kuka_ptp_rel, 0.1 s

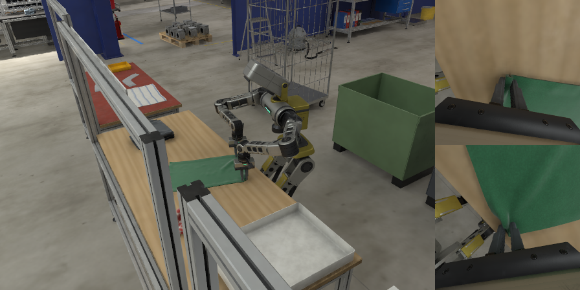R joints 78 13 -92 112 -102 90 17, 312 16 815, 0 0 -100, 99 -14 0, 13. L joints 106 65 -122 125 -95 71 -37, 345 262 815, 1 0 -100, 99 -10 1, 13. Torso joints 335. Base. Camera 785 1776 1977, -17 -84 -51, -97 23 -6

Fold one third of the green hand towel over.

R: PTP_REL {A1 -0.01, A2 0.14, A3 0.04, A4 -0.05, A5 -0.07, A6 -0.14, A7 -0.18}
R: GRIP(8.7)
L: PTP_REL {A1 -0.04, A2 -0.10, A3 0.04, A4 -0.14, A5 -0.04, A6 -0.06, A7 -0.03}
L: GRIP(8.2)
